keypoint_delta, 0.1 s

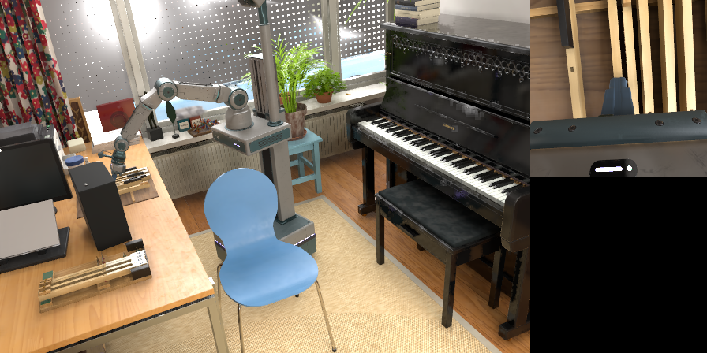R -908 988 2114, -41 90 -16, -35 0 94, 0. Base. Camera 1039, -5 44 90, 99 12 0

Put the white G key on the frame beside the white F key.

R499494500504500488496500510 B500500500
